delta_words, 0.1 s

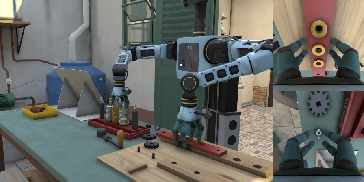R -93 315 1355, 0 100 0, -73 0 -69, 20, tips 19 -18 131, 19 18 131, -19 18 131, -19 -18 131. L 194 327 906, 0 100 0, -76 0 -65, 64, tips 19 40 131, 19 -40 131, -19 -40 131, -19 40 131. Base. Camera 363, 0 15 99, 100 0 0

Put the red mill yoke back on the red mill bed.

R right 0 tipaway 0t500500500i500500500m500501500r500500500 L right 0 tipaway 0 close 3t500497500i500503500m500503500r500497500 B500500500
